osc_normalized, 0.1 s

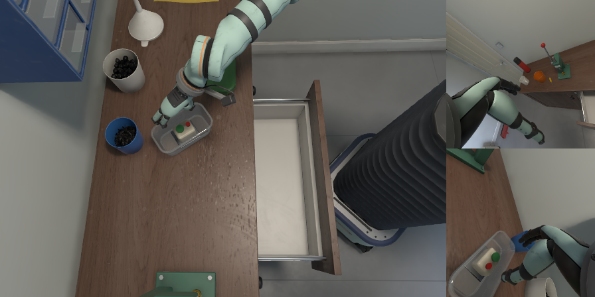R 520 -576 935, -3 -18 -98, 98 -21 1, 63, tips 13 1 104, 18 77 105, 3 77 105. L 467 -27 1311, 0 0 -100, -100 0 0, 81, tips 13 10 103, 18 -89 104, 3 -90 105. Camera 637 -266 1590, -20 -25 -95, -71 70 -4

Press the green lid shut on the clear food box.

[-0.044, -0.017, -0.004, 0.007, 0.000, -0.023, -1.00, 0.000, -0.021, -0.003, 0.000, 0.024, -0.003, 0.000, 0.024, 0.000, 0.000, 0.000, 0.000, 0.000, 0.000, 0.000, -1.00, 0.000, 0.000, 0.000, 0.000, 0.000, 0.000, 0.000, 0.000, 0.000]
